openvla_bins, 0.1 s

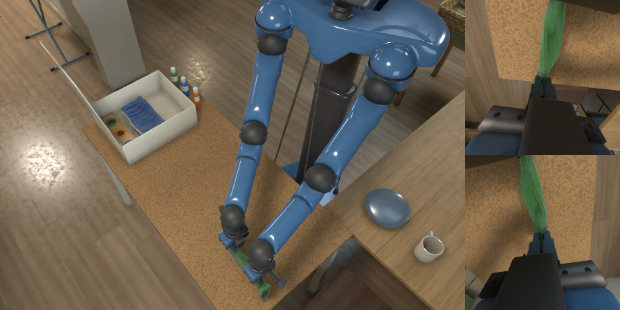R 6 329 1336, 3 59 80, -81 48 -33, 9. L 90 421 1265, 2 59 81, 82 -48 33, 8. Base. Camera 1408, -2 -59 -81

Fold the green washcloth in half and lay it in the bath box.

127 124 122 128 128 128 23 128 124 122 128 128 128 20 128 128 128
